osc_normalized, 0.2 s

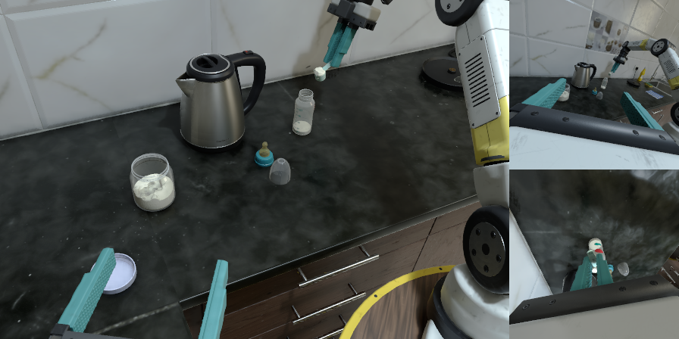R 469 -644 173, 20 34 -92, -87 50 0, 12. L 485 123 313, 24 -96 -12, -97 -24 2, 110. Camera 309 355 712, 24 -70 -67, -93 -35 3

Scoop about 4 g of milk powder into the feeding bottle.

[0.001, 0.001, 0.000, 0.000, 0.000, 0.000, 1.00, 0.000, 0.001, 0.000, 0.000, 0.000, 0.000, -1.00]
